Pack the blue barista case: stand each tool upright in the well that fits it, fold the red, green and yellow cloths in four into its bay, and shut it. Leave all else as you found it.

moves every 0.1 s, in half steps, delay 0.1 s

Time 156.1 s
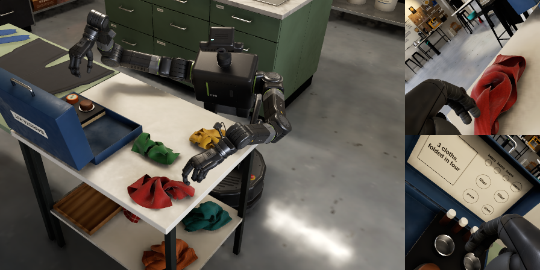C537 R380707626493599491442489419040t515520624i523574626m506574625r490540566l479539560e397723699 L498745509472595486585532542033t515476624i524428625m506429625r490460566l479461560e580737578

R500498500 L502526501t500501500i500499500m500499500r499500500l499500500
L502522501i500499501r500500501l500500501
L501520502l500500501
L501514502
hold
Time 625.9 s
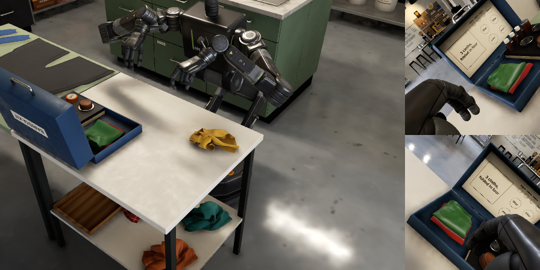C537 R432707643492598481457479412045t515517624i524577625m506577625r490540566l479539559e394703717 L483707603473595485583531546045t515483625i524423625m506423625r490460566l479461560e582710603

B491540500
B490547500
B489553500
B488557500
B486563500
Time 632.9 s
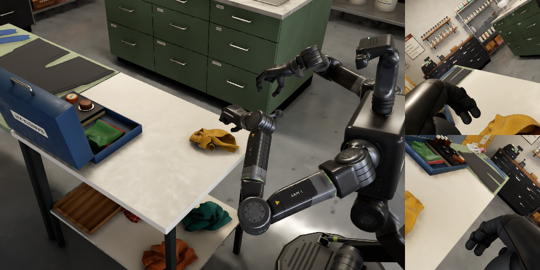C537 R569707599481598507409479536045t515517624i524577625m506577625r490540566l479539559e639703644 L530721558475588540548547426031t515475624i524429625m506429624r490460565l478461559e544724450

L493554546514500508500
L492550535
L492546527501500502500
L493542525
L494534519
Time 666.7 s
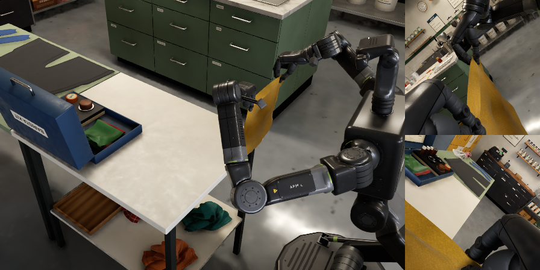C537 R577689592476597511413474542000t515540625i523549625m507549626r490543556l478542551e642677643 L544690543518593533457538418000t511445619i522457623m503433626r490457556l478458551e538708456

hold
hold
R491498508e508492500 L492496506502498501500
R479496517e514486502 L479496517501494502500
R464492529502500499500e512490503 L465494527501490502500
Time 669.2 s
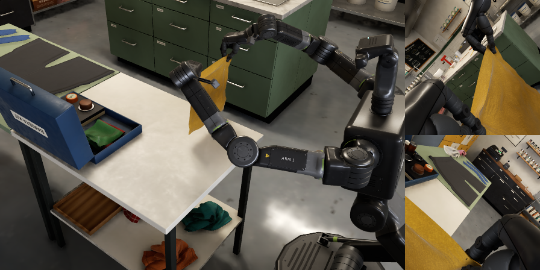C537 R527687627479597514412475541000t515540625i523549625m507549626r490543556l478542551e627679635 L495689579496589546475543413000t510445619i522457623m504432626r490457556l478458551e536695491

R486514511 L486512511
R489512509 L489510509
R492508506 L492508506
R498502501 L498504501
R502498501
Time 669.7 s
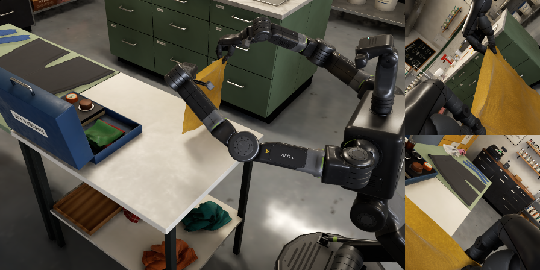C537 R523691630479597515412474541000t515540625i523549625m507549626r490543556l478542551e625681634 L492693581496589546475543413000t510445619i522457623m504432626r490457556l478458551e537694495

hold
hold
hold
hold
hold
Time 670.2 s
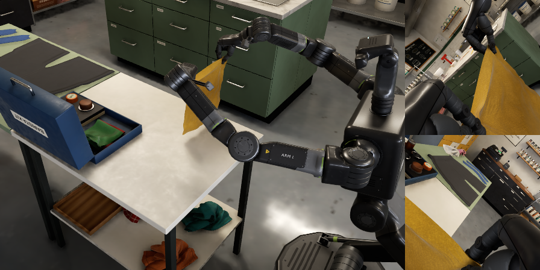C537 R523691630478597515413474541000t515540625i523549625m507549626r490543556l478542551e625681634 L491693581495589546475543413000t510445619i522457623m504432626r490457556l478458551e537694495

hold
hold
hold
hold
hold
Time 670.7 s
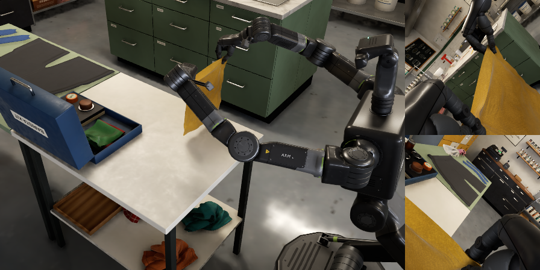C537 R523691630478597515413474541000t515540625i523549625m507549626r490543556l478542551e625681634 L491693581495589546475543413000t510445619i522457623m504432626r490457556l478458551e537694495

hold
R507502496 L507500496501498502500
R515506490502500501500 L513506491
R523510484 L521512483503500503500e492530464
R528512481501500502500 L529514479503500503500
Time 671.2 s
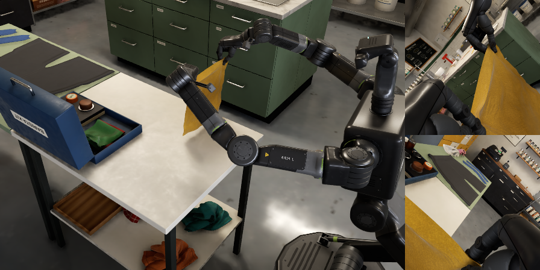C537 R525692629478596515413474541000t515540625i523549625m507549626r490543556l478542551e626682635 L493694580494588546475544413000t510445619i522457623m504432626r490457556l478458551e537697493

R529516479501500502500e522510517 L531516478503500505500
R531516480501500502500 L531516478503500505500
R531514480501500502500 L531516478503500503500
R531518480 L531516478505500504500
R529522479501500502500 L529522479
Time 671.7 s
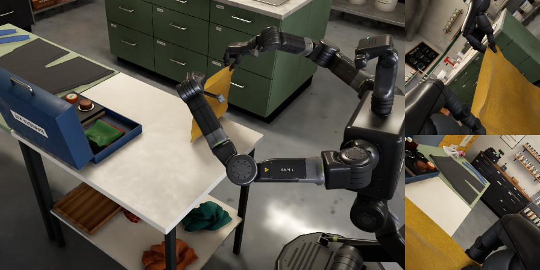C537 R532697624476596517413471541000t515540625i523549625m507549626r490543556l478542551e631684639 L500699575491587549474545415000t510445619i522457623m504432626r490457556l478458551e535706481

R527526479 L526526481503502505500
R526530481502500501500 L526530481
R528530483501500502500 L528530481503500503500
R528530483503500503500 L526530481503500503500
R528528483 L526528483503500505500
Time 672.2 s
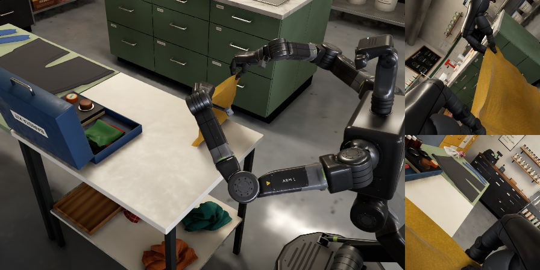C537 R538704619474595518414469540000t515540625i523549625m507549626r490543556l478542551e636689642 L507706570488585551472547416000t510445619i522457623m504432626r490457556l478458551e537715471

R526528481501500502500 L526528483503500505500
R526530481501500502500 L526530481
R528530481501500502500e515512506 L528532481503500503500
R528530481501500502500e515510506 L529530479
R531530480 L531530480503500503500
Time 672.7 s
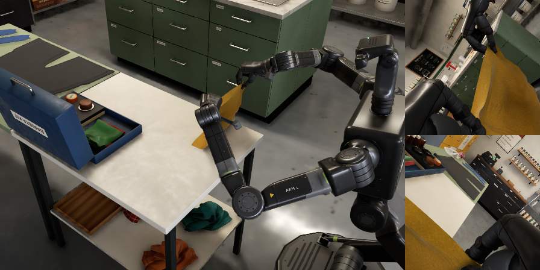C537 R545712615472594520415466540000t515540625i523549625m507549626r490543556l478542551e640693644 L513714566485583553470548417000t510445619i522457623m504432626r490457556l478458551e540722462

R531532480502500501500 L531532478501500502500
R529530479502500501500 L529532477503500505500
R531532478502500501500 L529532477
R531530478501500502500 L531532478503502503500
R531530480 L531530480503502503500e519512462
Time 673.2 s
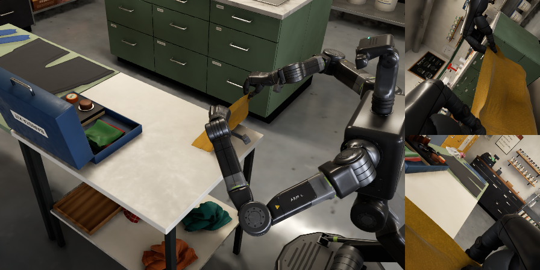C537 R552721609470593521415464540000t515540625i523549625m507549626r490543556l478542551e642697646 L520723560482582555469548418000t510445619i522457623m504432626r490457556l478458551e545728452

R531530480 L531530480501500502500
R531530478502500501500 L531530478501500502500
R534526477 L534528477
R536524475 L536524475
R536522475e504508501 L536520475
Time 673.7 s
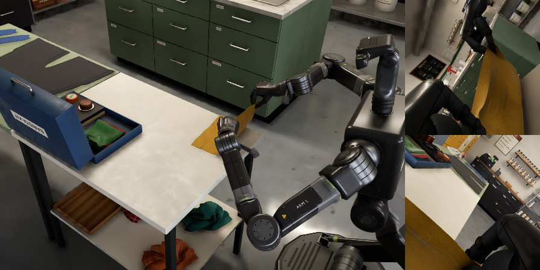C537 R560728604469593522416463539000t515540625i523549625m507549626r490543556l478542551e644702646 L528731555481580557467549419000t510445619i522457623m504432626r490457556l478458551e550731442

R536522475e503506503 L536522475
R536522477 L536522475
R536522477 L534522477
R528516481 L528516481
R521512485 L521512485
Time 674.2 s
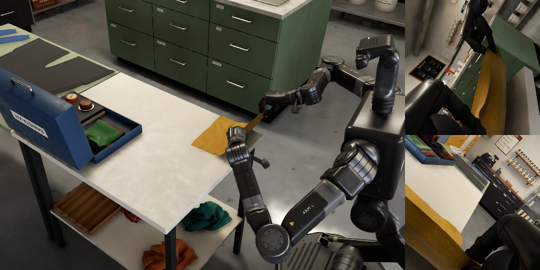C537 R569734598469593522416463539000t515540625i523549625m507549626r490543556l478542551e645705646 L537737549481580557467549419000t510445619i522457623m504432626r490457556l478458551e556731433

R513506491 L513504491
L505500497
R502498501 L502498501
hold
hold
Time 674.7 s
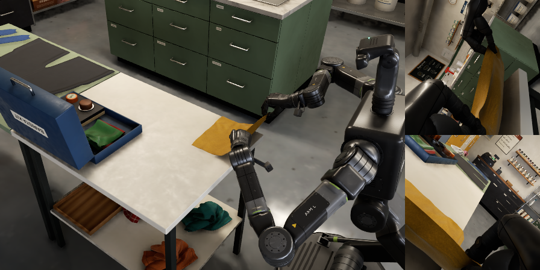C537 R571736596469593522416463539000t515540625i523549625m507549626r490543556l478542551e644707646 L539738547481580557467549419000t510445619i522457623m504432626r490457556l478458551e558731430

hold
R496494505499500498500 L497492503499500498500
R489488509495500494500 L491486508495500494500
R479480515494500492500 L484480512492500491500
R474476519493500490500 L479474515491500489500
R473474521491498489500 L477472516491500489500
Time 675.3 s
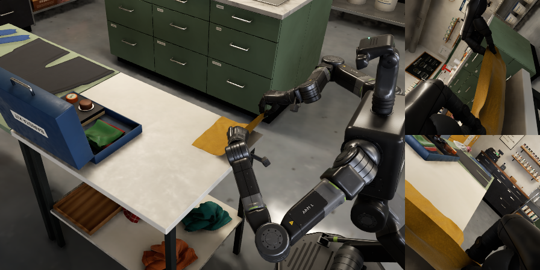C537 R567733598474595519414468540000t515540625i523549625m507549626r490543556l478542551e644705646 L536736549485583554470548417000t510445619i522457623m504433626r490457556l478458551e555731433

R473472521489498488500e498474499 L476472518491500489500
R471476521489500486500 L474476517491500487500
R469480522489500486500 L472478519490498485500
R467486522490500485500 L472484519488498484500
R466486523490500485500 L471484521489500486500
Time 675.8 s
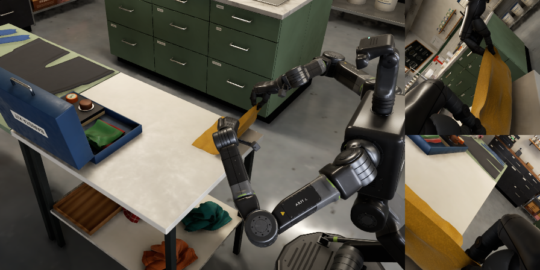C537 R560728603485598510411483542000t515540625i523549625m507549626r490543556l478542551e643700646 L529730553495589546476544413000t510445619i522457623m504433626r490457556l478458551e548729444

R469496522489500486500 L472494519491500487500
R471508521489500488500 L474504517491500489500
R474518519491500489500 L477516516491500489500
R476524518491500487500 L477522516493500490500
R476526518491500487500 L477524516493498490500
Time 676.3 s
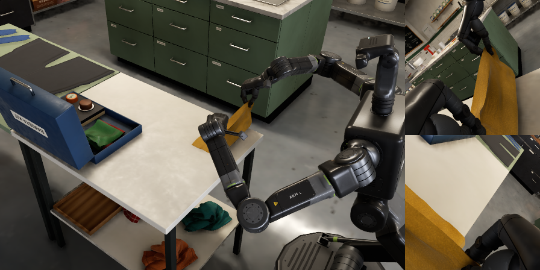C537 R552730608498600501410498543000t515540625i523549625m507549626r490543556l478542551e639699644 L523732558506592538480539410000t510445619i522457623m504433626r490457556l478458551e544727454

R474526517491500487500 L477524516492498491500
R474526517491500489500 L477524516492500491500
R474526517491500489500 L477524516492500491500
R479524517493500490500e481502488 L479522515494500492500
R479522515493500490500e479500488 L482522513494500492500
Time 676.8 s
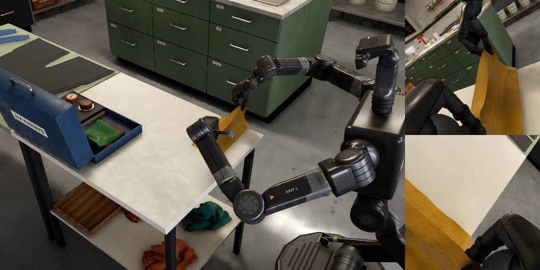C537 R545737613509599493410512543000t515540625i523549625m507549627r490543556l478542551e633702641 L516739562514594532484534407000t511445619i522457623m504433626r490457556l478458551e542727463

R481522515494500492500 L482520513494500492500
R482522513494500492500 L482520513495500494500
R481520515494500492500 L482518513495500494500
R482520513492500491500 L482518511495498494500
R483520514494500492500 L482518511495500494500
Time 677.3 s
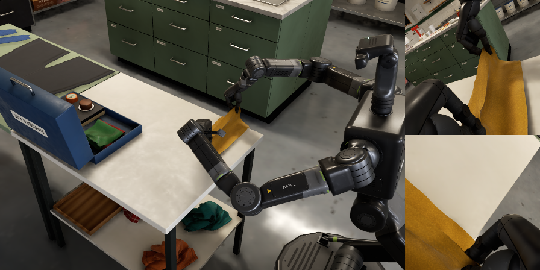C537 R540744616518597487412522542000t515540625i523549625m507549627r490543556l478542551e628703638 L511744565521594528486531406000t511445619i522457623m504433626r490457556l478458551e541727471

R482520513495500490500 L482520511495500494500
R482520513495500490500 L483520514495500494500
R484520512494500492500 L484520512495500496500
R486516511493500494500 L487516509497500497500
R491512510 L492510506
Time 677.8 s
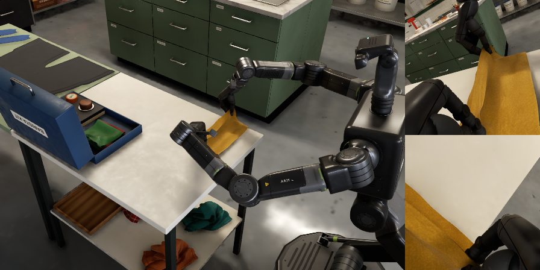C537 R535749619526595481414531540000t515540625i523549625m507549627r490543556l478542551e622704633 L506750568525594524487528405000t510445619i522457623m504433626r490457556l478458551e540726479

R497504503499500498500 L497502503498498499500
hold
L502496501500500500500
R502498501
hold
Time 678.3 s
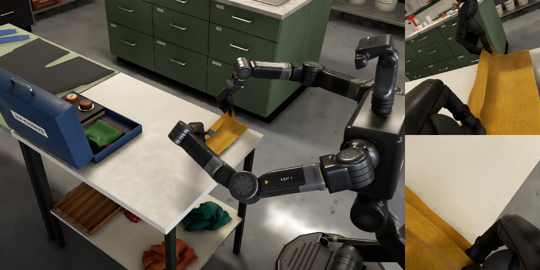C537 R534750620528594480415533540000t515540625i523549625m507549627r490543556l478542551e620705631 L505751569526594523488527405000t510445619i522457623m504433626r490457556l478458551e540725481

hold
R502498499
R500500500498500499500 L500500500
R497504503497500495500 L498506501499500498500
R492508506494500492500 L494510505497500495500
R491508508494500492500 L493512504497500495500
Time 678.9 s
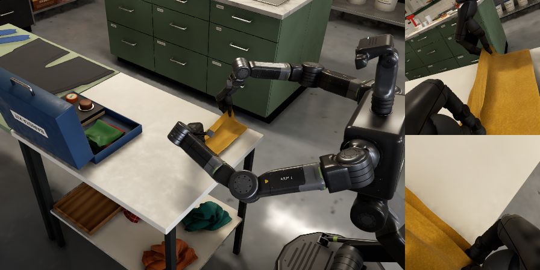C537 R533751621530593479415536539000t515540625i523549625m507549627r490543556l478542551e619705630 L505752570527593523488527404000t511445619i522458623m504433626r490457556l478458551e540725482

R494506507495500494500 L495508503497500497500
L499502502
hold
hold
hold
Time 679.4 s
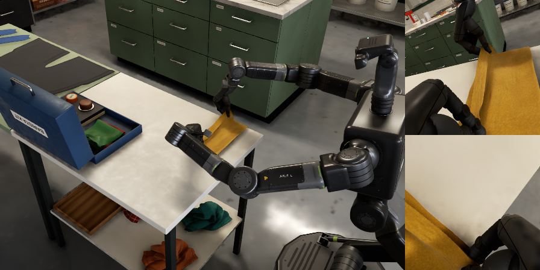C537 R532753621533591476417540538000t515540625i523549625m507549627r490543556l478542551e616705627 L504754570529593521488526404000t510445619i522458623m504432626r490457556l478458551e540724486

Rt502524490 Lt506512504i501494501m503511499r500502507l501502506
Rt502515494i499495498m498495496r500499502l500499501 Lt506531506i502477502m503507499
Rt501498498i501509500m499508498r500499504l500499503 Lt508539505i503465501m503501498
Rt500486499i501516501m499517499r500497507l501497506 Lt509546503i502456499m502495497r500500502
Rt500483500i500517500m500518500r500498507l501498507 Lt511549506i501460503m501494498r500500502l500500502
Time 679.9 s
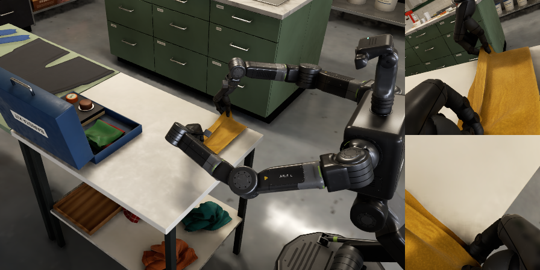C537 R532753622533591476417540538000t516541624i524554626m506554625r490542559l478540553e616705627 L504754570529593521488526404000t510448616i521453618m507435626r490459563l479460557e540724486

Rr500499505 Lt507526502i500481502m500495500r500500502
Rt500495500i500505499m500504500 Lt503511501i500506503r500500502
Rt500499500r500500502 Lt500505501i501510503m499499501l500501501
Rr500500501 Lt499504501i501509501r500501501
Lt497502501
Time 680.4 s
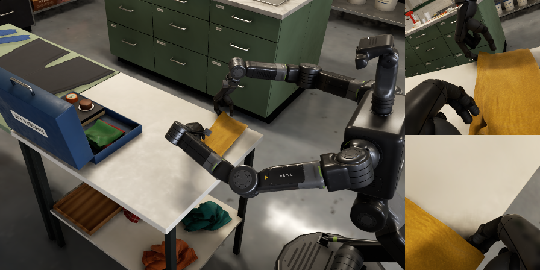C537 R532753622533591476417540538028t515525624i524568625m506568625r490540566l479539559e616704627 L504753570529593521488526404044t523486624i523426625m507429625r490459565l478461559e540723486

Lt495500501i500502500
Lt493499501
Lt492498501
Lt491497501
Lt491498500
Ri500501501 Lt491498500
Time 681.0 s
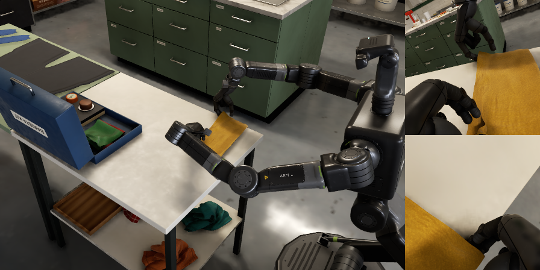C537 R532753622533591476417540538028t515525624i524568625m506568625r490540566l479539559e616705626 L504753570529593521489525404038t519481625i524429625m507429625r490460566l478461559e540723486

hold
R500500500
R499500502 L502508501t495502500
R497500503 L499508502
R494500505
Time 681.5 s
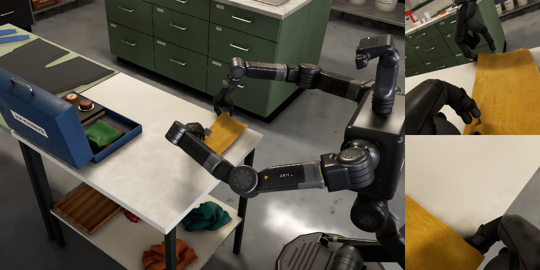C537 R532753622533591476416540538027t515525624i523567625m506568625r490540566l479539559e615704626 L504753570529593521489525404033t514476625i524429625m507429625r490460566l478461559e540723486

R491498508 L499508502t497504500
R491498508i501503500 L498510501
R489500509 L493510502t497505500
R489500509 L493510504
R486498511 L490510505t496506500
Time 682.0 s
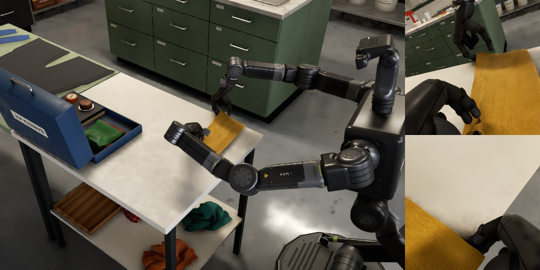C537 R530753623533591476417540538028t515525624i524568625m506568625r490540566l479539559e613704624 L502753571529593521489526404032t515475624i524429625m507429625r490460566l478461559e540722488

R487498509 L490510507t496506500
R487498509 L490510507t496507501
R490500507i500502501 L490508507
R492498506 L490508505t496507501
R494498505 L494508507
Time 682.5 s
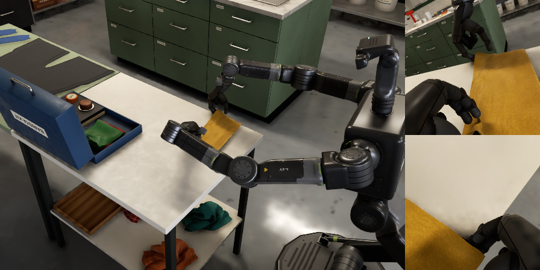C537 R526753626533591476417540538028t515525624i524568625m506568625r490540566l479539559e608702618 L499753573529593521489526404033t516477624i523429625m507429625r490460566l478461559e540719494

R497498503i499502500 L497508503t495507501
hold
hold
hold
R502496499 L502506494
R501494498i501501500 L500502492t494505500
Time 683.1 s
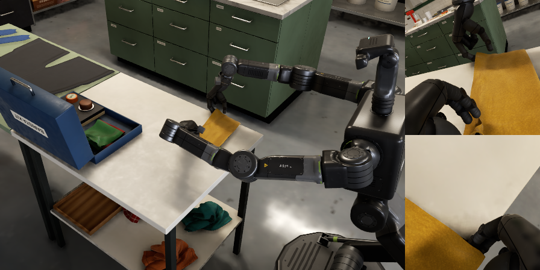C537 R525753627533591476417540538028t515525624i523569625m506568625r490540566l479539559e607701616 L498753574529593521489525404035t516478625i523429625m507429625r490460566l478461559e540716497

R498494491 L501494490
R496494484i501500500 L502488492t496505500
R493496479i500499500 L503482497
R494496477 L504476501t502498500
R496498478i500499500 L503478505t504496500
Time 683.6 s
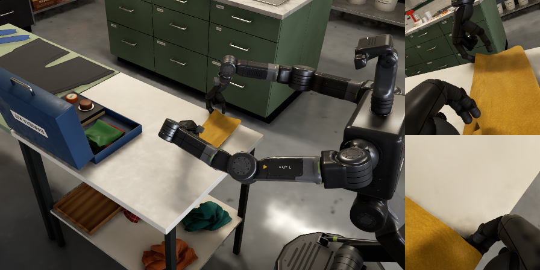C537 R523752624533591476417540538029t515525624i524570625m506568625r490540566l479539559e606701615 L497751573529593521488525404039t510483625i524429625m507429625r490460566l478461559e540716495

R497500482i500499500 L504482509t504496500
R499504489 L504486514t503497500
R502504494 L506490514
R505504497 L507494512
R505502497 L507496512
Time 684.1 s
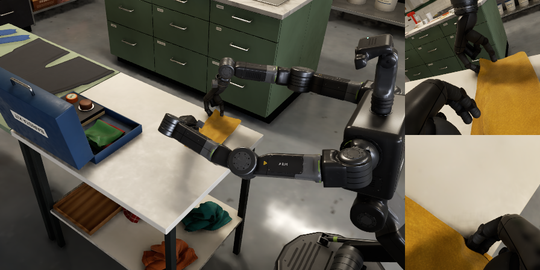C537 R522753621533591476417540538028t515525624i524568625m506568625r490540566l479539559e605701612 L497747575529593521488526404035t515478625i523429625m507429625r490460566l478461559e540713498

L505498512
R504502499 L505498512
R506502502 L505498510
R509502505i500501500 L507498510
R512502510m500502501 L508498509
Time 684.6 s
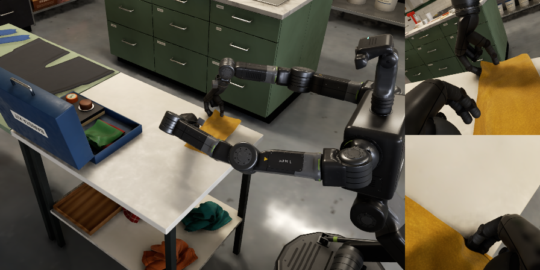C537 R522753621533592476416540538027t515525624i524567625m506567625r490540566l479539559e605701613 L498747578529593521488526404034t515478625i524429625m507429625r490460566l478461559e541712501

R513502512 L508498507
R515502513m500503501 L508498507
R515502513 L508498507
R513502512i500502500 L508496507
R512502510i500502501m500504502 L509496505
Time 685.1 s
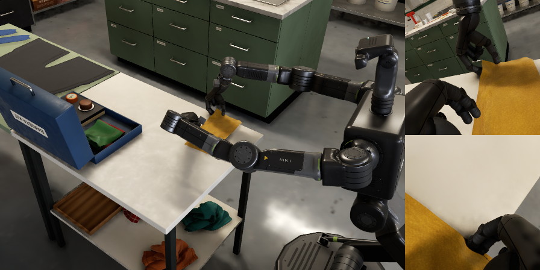C537 R523753623532592476416539538027t515525624i524568625m506567625r490540566l479539559e607702616 L499747580529593521489526404034t515478625i524429625m507429625r490460566l478461559e541712503

R510502507 L508498502
R509502505
L504498499
hold
hold
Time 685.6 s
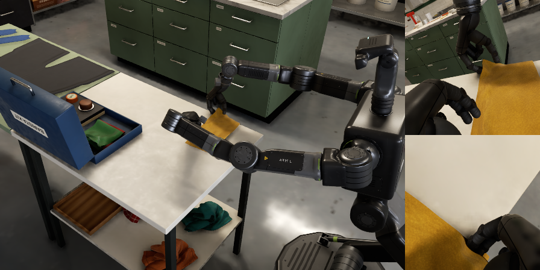C537 R524753625532592476416539538028t515525624i524568626m506568625r490540566l479539559e608702617 L499747581529593521488526404034t515478625i524429625m507429625r490460566l478461559e541712503

Rm501503501
hold
L506496500
Ri499501499
Rm500504501
hold
Ri501500500m499504501
hold
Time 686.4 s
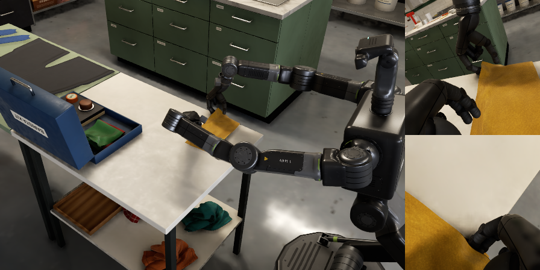C537 R525753625532592476416539538028t515525624i523569625m506568625r490540566l479539559e608702617 L500747581529593521488526404034t515478625i524429625m507429625r490460566l478461559e541712502

L502500499
L498504499
L495508503
L493510502
L496510501
R506502500 L500506500e512466537
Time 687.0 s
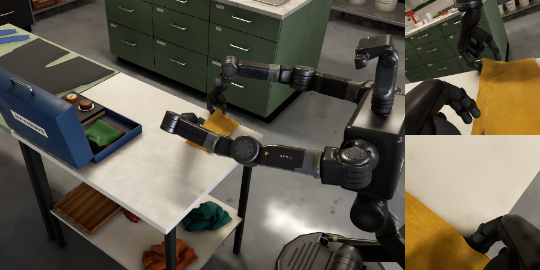C537 R524753625532592476416539538028t515525624i524569625m506568625r490540566l479539559e608702617 L498749582530593521489526404034t515478625i523429625m507429625r490460566l478461559e542709507

Rm500504502 Le510478524
hold
hold
hold
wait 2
R506500500t500494500i500506500m500512501 L505494497t500505500i500494500m500494500e498506493
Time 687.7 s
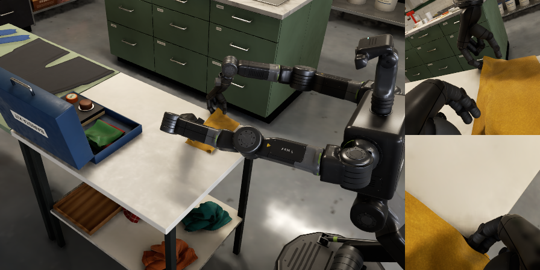C537 R525753625532592476416539538028t515525624i524569625m506568625r490540566l479539559e608702617 L497750582529593521488526404034t515478625i523429625m507429625r490460566l478461559e544704512

R506496500t500488500i500511500m500519500 L505488497t500508500i500492500m500492500e494512484
R504492499t500488500i500511500m500522500 L507484498e492514479
R502492501m500519500 L507480496e492514477
R502492501t500497500 L508476494e492510477
R502492501 L510470495e493508479
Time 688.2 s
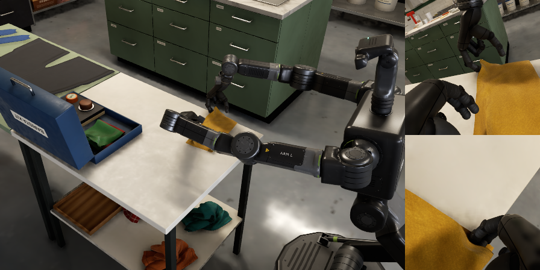C537 R525751625532592476416539538056t515513624i524581625m506586624r490540566l479539559e608701617 L498747582529593521488526404050t515485625i524421625m507421626r490460566l478461559e542707508

R502488501m500504501 L510466495e495506482
R502484499m500501501 L510464495
R504476499m500495500 L510464493
R507472498m500491500 L514464494
R517472492502500507500m500492500e525494534 L520472489502494501500
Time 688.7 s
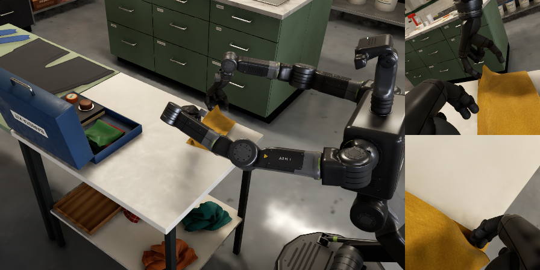C537 R524747626533591476417540538058t515512624i524581625m506589625r490540566l479539559e607699616 L499739581529593521489526404050t515486625i524421625m507421626r490460566l478461559e540709502

R527476487504498514500m500495500 L528480489503486503500
R542476483505494520500 L540484485503478503500
R548474477505492524500 L551482483505474504500
R555470474506492529500m500499500 L556480481507470504500
R557468469506492531500 L560476480508468502500
